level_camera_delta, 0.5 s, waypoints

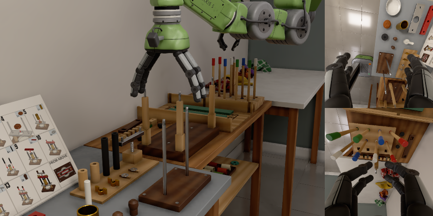R 344 230 2029, 10 96 25, -93 0 37, 27, tips 18 -21 147, 18 22 147, -18 22 147, -18 -22 147. L 9 192 840, 0 100 0, -92 0 39, 126, tips 18 74 147, 18 -74 147, -18 -74 147, -18 74 147. Base. Camera 1301, 0 26 96, 100 2 0

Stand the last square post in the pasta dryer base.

R545509570499512501501t500500500i500500500m500499500r500501500 L500500500 B500500500
